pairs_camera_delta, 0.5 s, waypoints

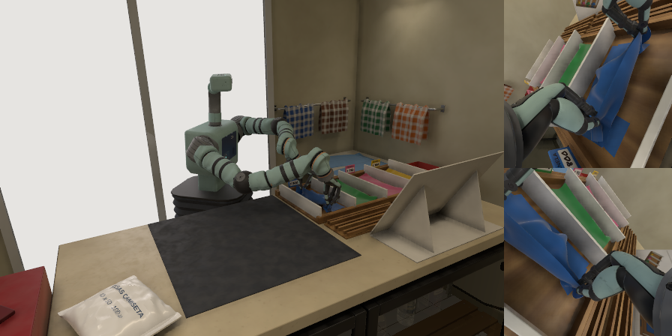R 307 133 1324, -7 97 25, 90 -5 44, 0, tips 12 29 105, 18 39 104, 3 36 104. L 228 85 1479, -8 95 30, -99 -5 -11, 0, tips 13 -28 104, 18 -38 104, 3 -36 105. Base. Camera 589, -5 -95 -31

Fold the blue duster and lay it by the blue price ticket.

R: position x=+13 y=-22 z=+2 rotation rx=+1.1 ry=+0.5 rz=-1.7 grip=+1 thumb thumb_x=+3 thumb_y=+21 thumb_z=-8 index index_x=-2 index_y=-12 index_z=-6 middle middle_x=+1 middle_y=-5 middle_z=-3 | L: position x=+17 y=-26 z=+3 rotation rx=-0.1 ry=+1.5 rz=-1.8 grip=+1 thumb thumb_x=+2 thumb_y=-19 thumb_z=-7 index index_x=-3 index_y=+12 index_z=-6 middle middle_x=+2 middle_y=+4 middle_z=-3 | base forward=+0 left=+0 turn_left=+0.0
